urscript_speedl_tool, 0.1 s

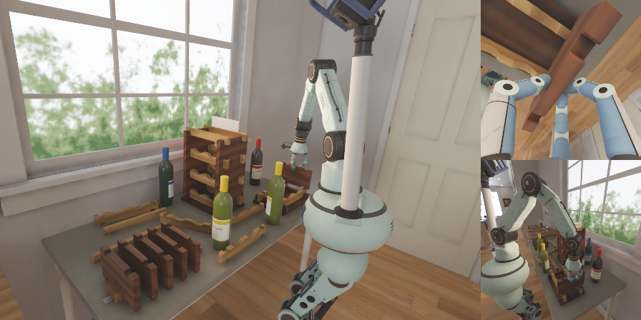R 355 486 1463, -2 100 -2, 65 3 76, 14, tips 0 -24 146, 8 7 142, -8 6 142. Base. Camera 663, 2 30 95, 100 -7 0

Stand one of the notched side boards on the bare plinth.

speedl(in_tool([0.000, 0.000, 0.000, 0.00, 0.00, 0.00]), a=5)
rq_move(255)
set_thumb([0.000, 0.000, 0.000])
set_index([0.000, 0.000, 0.000])
set_middle([0.000, 0.000, 0.000])
set_base([0.000, 0.000, 0.00])
